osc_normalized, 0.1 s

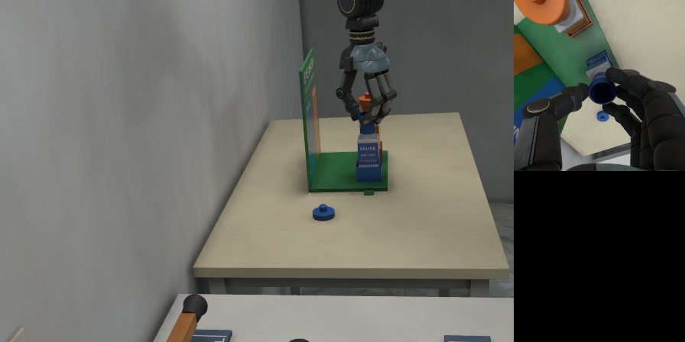R 782 96 981, 0 0 -100, -98 18 0, 37, tips 0 -27 175, 30 17 176, 0 34 179, -30 17 175. Base. Camera 141 1547 1465, 52 -77 -36, -85 -52 -10

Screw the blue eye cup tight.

[-0.001, -0.001, 0.005, 0.000, 0.000, 0.000, 0.70, 0.000, 0.000, 0.000, 0.000, 0.000, 0.000, 0.000, 0.000, 0.000, 0.000, 0.000, 0.000, 0.000, 0.000, 0.000]
